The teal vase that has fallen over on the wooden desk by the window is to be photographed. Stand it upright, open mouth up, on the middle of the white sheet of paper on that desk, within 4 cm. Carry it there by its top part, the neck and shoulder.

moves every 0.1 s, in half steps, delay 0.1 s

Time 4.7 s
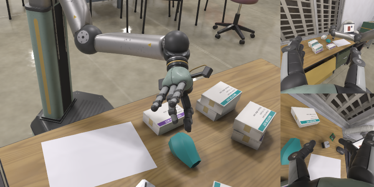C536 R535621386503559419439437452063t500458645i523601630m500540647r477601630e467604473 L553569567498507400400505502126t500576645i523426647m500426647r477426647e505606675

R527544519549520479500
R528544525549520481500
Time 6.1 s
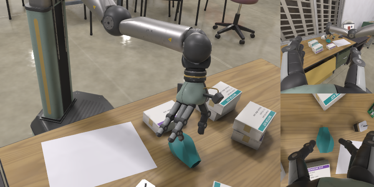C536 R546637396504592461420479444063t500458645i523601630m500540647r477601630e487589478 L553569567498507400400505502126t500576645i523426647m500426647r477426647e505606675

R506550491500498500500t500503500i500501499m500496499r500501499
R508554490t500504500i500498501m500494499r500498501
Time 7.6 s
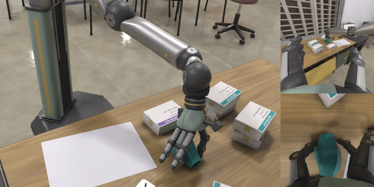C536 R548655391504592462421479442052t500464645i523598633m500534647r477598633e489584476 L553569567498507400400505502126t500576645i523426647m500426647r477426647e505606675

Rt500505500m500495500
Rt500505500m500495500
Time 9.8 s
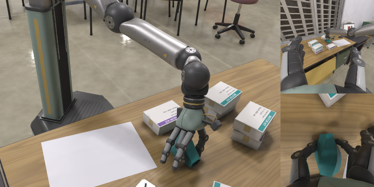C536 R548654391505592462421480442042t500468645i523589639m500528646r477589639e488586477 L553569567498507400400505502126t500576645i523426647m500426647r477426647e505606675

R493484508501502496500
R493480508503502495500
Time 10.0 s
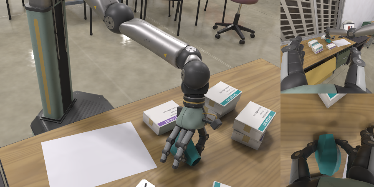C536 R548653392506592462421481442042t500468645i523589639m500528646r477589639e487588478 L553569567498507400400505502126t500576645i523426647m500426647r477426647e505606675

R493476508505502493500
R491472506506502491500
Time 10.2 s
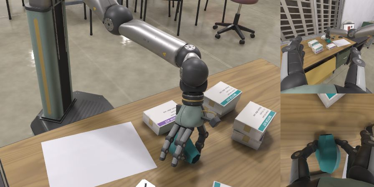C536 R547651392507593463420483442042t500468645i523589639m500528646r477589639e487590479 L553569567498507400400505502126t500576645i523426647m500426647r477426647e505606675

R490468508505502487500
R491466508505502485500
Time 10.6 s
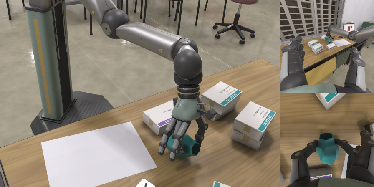C536 R546645394516593466418494443041t500468645i523589639m500528646r477589639e484595481 L553569567498507400400505502126t500576645i523426647m500426647r477426647e505606675

R491480514480500476500
R489482515469500472500
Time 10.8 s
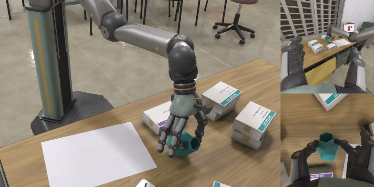C536 R546642395524589462417498444041t500469645i523589639m500528646r477589639e482602487 L553569567498507400400505502126t500576645i523426647m500426647r477426647e505606675

R483484514459500470500e474580608
R472486512455502469500e468572621
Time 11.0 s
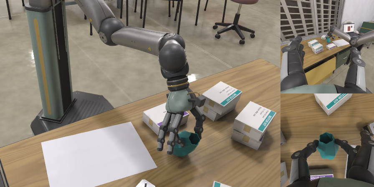C536 R545640396533581451417500444041t500469645i523589639m500527646r477589639e479611498 L553569567498507400400505502126t500576645i523426647m500426647r477426647e505606675

R451484508453502469500
R430482507455502471500
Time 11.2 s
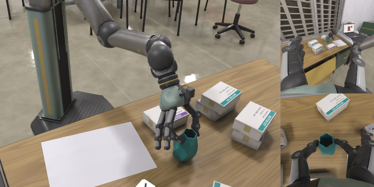C536 R541639397542567439417500444041t500469645i523589639m500527646r477589639e475618511 L553569567498507400400505502126t500576645i523426647m500426647r477426647e505606675

R413484506462500473500
R401486505467500478500
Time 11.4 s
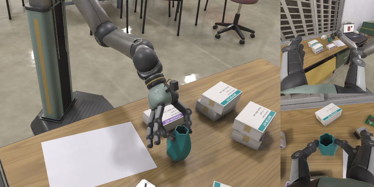C536 R533637397547552429417500445041t500469645i523589639m500527646r477589639e470622522 L553569567498507400400505502126t500576645i523426647m500426647r477426647e505606675

R392490500476500485500
R387494499485498489500
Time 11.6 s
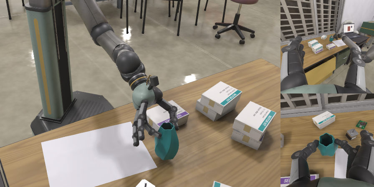C536 R521635397550541424417500445041t500469645i523589639m500527646r477589639e464625527 L553569567498507400400505502126t500576645i523426647m500426647r477426647e505606675

R385498496492498493500
R385502496
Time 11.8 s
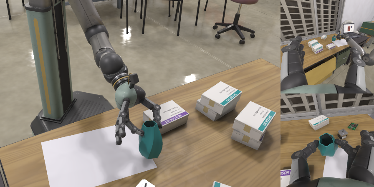C536 R509635397552536422417500445041t500469645i523589639m500527646r477589639e458628528 L553569567498507400400505502126t500576645i523426647m500426647r477426647e505606675

R390502495
R397502495
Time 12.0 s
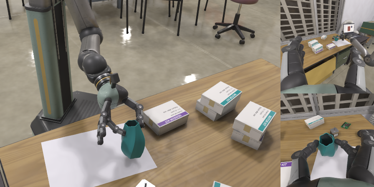C536 R497635396552536422417500445041t500469645i523589639m500527646r477589639e452630527 L553569567498507400400505502126t500576645i523426647m500426647r477426647e505606675

R409504497
R426504497
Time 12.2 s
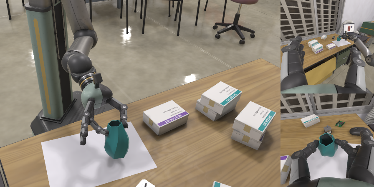C536 R486635396552536422417500445041t500469645i523589639m500527646r477589639e447631526 L553569567498507400400505502126t500576645i523426647m500426647r477426647e505606675

R449502499
R469502498
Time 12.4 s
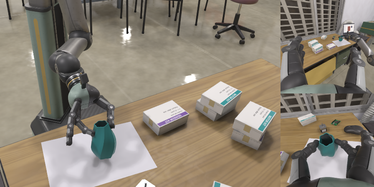C536 R478636395552536422417500445041t500469645i523589639m500527646r477589639e443632525 L553569567498507400400505502126t500576645i523426647m500426647r477426647e505606675

R484500499
hold
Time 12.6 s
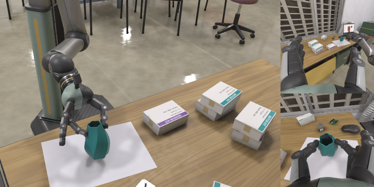C536 R476636395552536422417500445041t500469645i523589639m500527646r477589639e442632524 L553569567498507400400505502126t500576645i523426647m500426647r477426647e505606675

hold
hold
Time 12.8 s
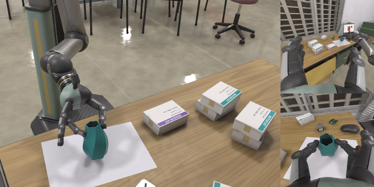C536 R476636395552536422417500445041t500469645i523589639m500527646r477589639e442632524 L553569567498507400400505502126t500576645i523426647m500426647r477426647e505606675

hold
hold
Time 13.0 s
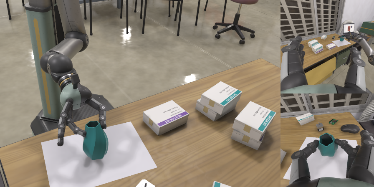C536 R476636395552536422417500445041t500469645i523589639m500527646r477589639e442632524 L553569567498507400400505502126t500576645i523426647m500426647r477426647e505606675

R500500500
hold
R500500500
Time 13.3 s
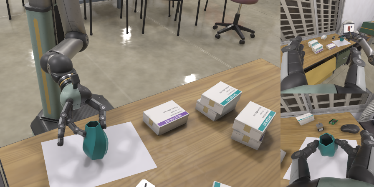C536 R476637395552536422417500445041t500469645i523589639m500527646r477589639e442632524 L553569567498507400400505502126t500576645i523426647m500426647r477426647e505606675

hold
hold
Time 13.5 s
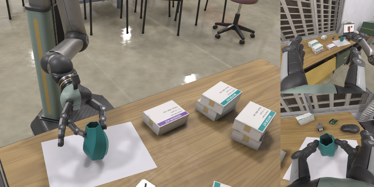C536 R476637395552536422417500445041t500469645i523589639m500527646r477589639e442632524 L553569567498507400400505502126t500576645i523426647m500426647r477426647e505606675

R498502500505500503500
R498506500509500504500
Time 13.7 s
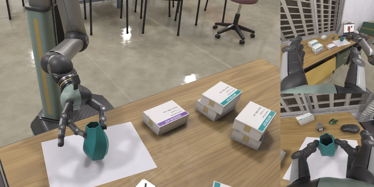C536 R476637395551537423417500445041t500469645i523589639m500527646r477589639e442632524 L553569567498507400400505502126t500576645i523426647m500426647r477426647e505606675

R498506500509500506500
R500504500509500506500
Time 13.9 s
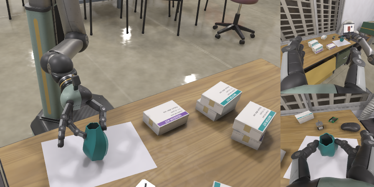C536 R476638395551541424417501445041t500469645i523589639m500527646r477589639e442632523 L553569567498507400400505502126t500576645i523426647m500426647r477426647e505606675

R500502500511500506500
R498502500511500506500
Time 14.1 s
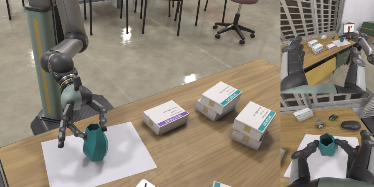C536 R476639395550545426417501445041t500469645i523589639m500527646r477589639e442632521 L553569567498507400400505502126t500576645i523426647m500426647r477426647e505606675

R498502500509500506500
R498502500509500504500
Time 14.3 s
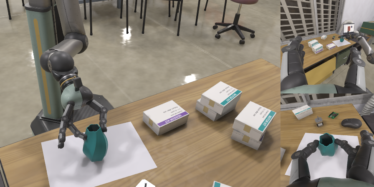C536 R476639395548549428417501445041t500469645i523589639m500527646r477589639e442632519 L553569567498507400400505502126t500576645i523426647m500426647r477426647e505606675

R498502500509500504500
R498504500507498505500
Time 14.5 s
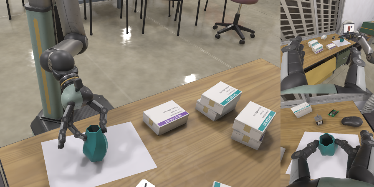C536 R476640395548552429417502445041t500469645i523589639m500527646r477589639e442632518 L553569567498507400400505502126t500576645i523426647m500426647r477426647e505606675

R500506500505498503500
R500508500
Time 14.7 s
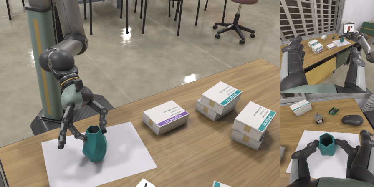C536 R476641395547554431417502444041t500469645i523589639m500527646r477589639e442632517 L553569567498507400400505502126t500576645i523426647m500426647r477426647e505606675

R498506500
R498504502
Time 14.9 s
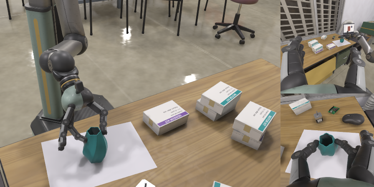C536 R476642395548555431417502444041t500469645i523589639m500527646r477589639e442632517 L553569567498507400400505502126t500576645i523426647m500426647r477426647e505606675

hold
hold
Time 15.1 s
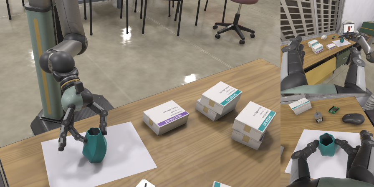C536 R476642395548554431417502444041t500469645i523589639m500527646r477589639e442632517 L553569567498507400400505502126t500576645i523426647m500426647r477426647e505606675

hold
Rt500502500m500497500
Rt500501500m500499500
Rt500499500m500501500
Rt500499500
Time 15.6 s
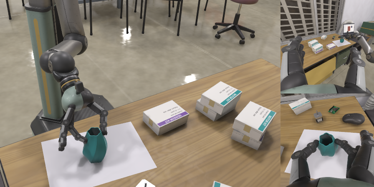C536 R476642395547555431417502444041t500469645i523589639m500528647r477589639e442632517 L553569567498507400400505502126t500576645i523426647m500426647r477426647e505606675

Rt500498500m500501500
Rt500498500m500501500
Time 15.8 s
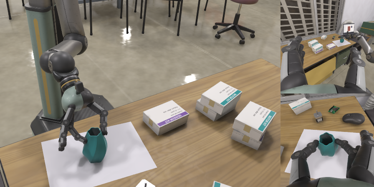C536 R476642395547555431417502444043t500468645i523589639m500529647r477589639e442632517 L553569567498507400400505502126t500576645i523426647m500426647r477426647e505606675

R498498500t500495500i500501500m500505500r500501500
Rt500494500i500507496m500508500r500507496
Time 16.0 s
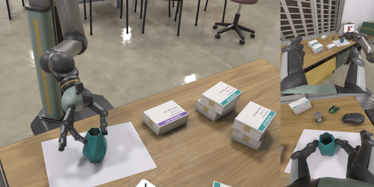C536 R476642395547555431417502444045t500467645i523589639m500529647r477589639e442632517 L553569567498507400400505502126t500576645i523426647m500426647r477426647e505606675

Ri500509494r500509494
Ri500509493r500509493
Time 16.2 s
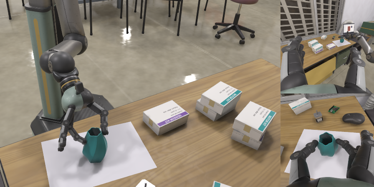C536 R476642395547555431417502444053t500463645i523594636m500534647r477594636e442632517 L553569567498507400400505502126t500576645i523426647m500426647r477426647e505606675

Ri500507495r500507495
hold
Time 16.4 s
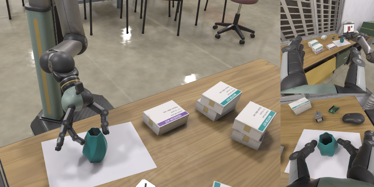C536 R476642395547555431417502444057t500462645i523599632m500536647r477599632e442632517 L553569567498507400400505502126t500576645i523426647m500426647r477426647e505606675

R495488505t500497500i500502498m500503500r500502498
R490470512t500494500i500501499m500507500r500501499
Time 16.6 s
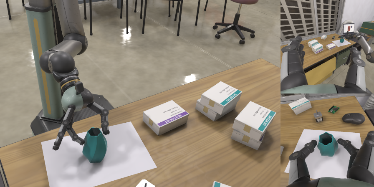C536 R476642395547555431417502444057t500461645i523601631m500537647r477601631e442632517 L553569567498507400400505502126t500576645i523426647m500426647r477426647e505606675

R486448519t500491500i500503497m500510500r500503497
R481428527t500489500m500511500
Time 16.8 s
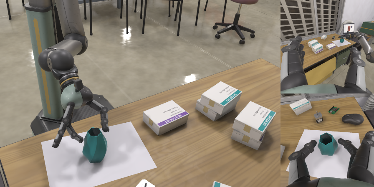C536 R475638396547555431417502444065t500458645i523600631m500541647r477600631e443632516 L553569567498507400400505502126t500576645i523426647m500426647r477426647e505606675

R480418531t500488500m500511500
R478418531t500487500m500511500e485494440
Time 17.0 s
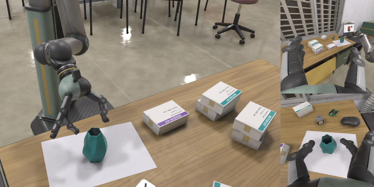C536 R473629399547554431417501444078t500452645i523600631m500548647r477600631e445631513 L553569567498507400400505502126t500576645i523426647m500426647r477426647e505606675

R481432527t500490500m500509500e441498433
R484452520e404498443
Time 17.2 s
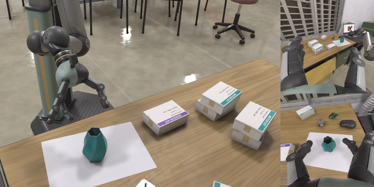C536 R471621402547554430417501445092t500445645i523600631m500554647r477600631e440631507 L553569567498507400400505502126t500576645i523426647m500426647r477426647e505606675

R492470512e406496461
R497488507502498500500e446496479
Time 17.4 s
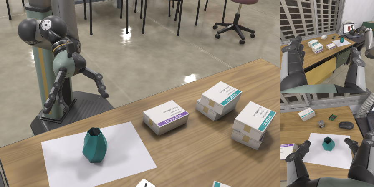C536 R469616404546554430416501445098t500442645i523600631m500558647r477600631e429631502 L553569567498507400400505502126t500576645i523426647m500426647r477426647e505606675

Re484498493
hold
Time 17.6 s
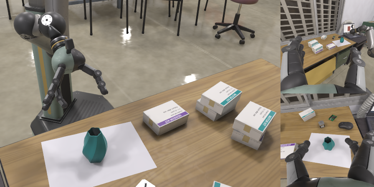C536 R469616404547555431417501445099t500441645i523600631m500558647r477600631e427630502 L553569567498507400400505502126t500576645i523426647m500426647r477426647e505606675

hold
hold
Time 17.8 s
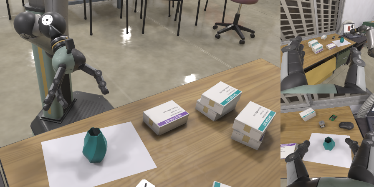C536 R470616404547555431417501445099t500441645i523600631m500558647r477600631e427630502 L553569567498507400400505502126t500576645i523426647m500426647r477426647e505606675

hold
hold
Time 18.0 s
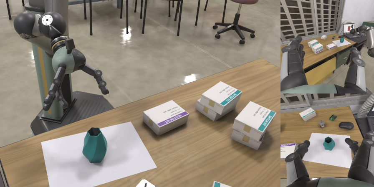C536 R470616404547555431417502445099t500441645i523600631m500558647r477600631e427630502 L553569567498507400400505502126t500576645i523426647m500426647r477426647e505606675

hold
hold
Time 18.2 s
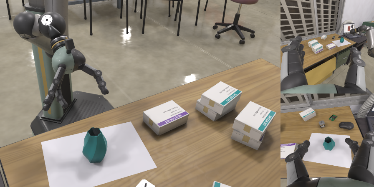C536 R469616404547555431417502445099t500441645i523600631m500558647r477600631e427630502 L553569567498507400400505502126t500576645i523426647m500426647r477426647e505606675

hold
hold
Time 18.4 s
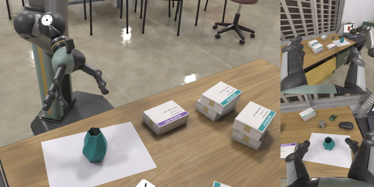C536 R470616404547555431417502445099t500441645i523600631m500558647r477600631e427630502 L553569567498507400400505502126t500576645i523426647m500426647r477426647e505606675

hold
hold
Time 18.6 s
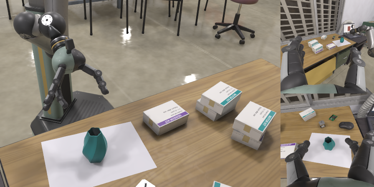C536 R470616404547555431417502445099t500441645i523600631m500558647r477600631e427630502 L553569567498507400400505502126t500576645i523426647m500426647r477426647e505606675

hold
hold
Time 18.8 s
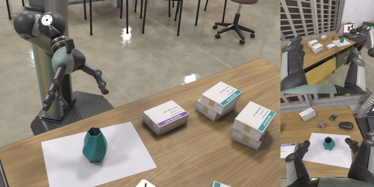C536 R470616404547555431417502445099t500441645i523600631m500558647r477600631e427630502 L553569567498507400400505502126t500576645i523426647m500426647r477426647e505606675

done
